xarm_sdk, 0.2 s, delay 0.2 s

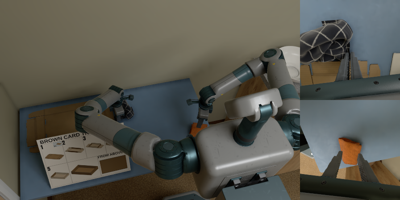R 453 -91 113, 0 0 -100, 93 -36 0, 46. L 629 345 20, 0 0 -100, -99 -15 0, 4. Base. Camera -306 437 1550, 55 -17 -82, -24 -97 4
right.set_servo_cartesian([452.8, -90.5, 113.4, -180.0, 0.0, 68.6])
right.set_gripper_position(308)
left.set_servo_cartesian([628.6, 344.8, 20.4, 180.0, -0.1, -81.6])
left.set_gripper_position(30)
base.move(0.0, 0.0, 0.0)

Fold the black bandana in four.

right.set_servo_cartesian([452.8, -90.7, 113.4, -180.0, 0.0, 68.6])
left.set_servo_cartesian([618.4, 337.4, 41.7, 179.6, 0.4, -81.6])
left.set_gripper_position(1)
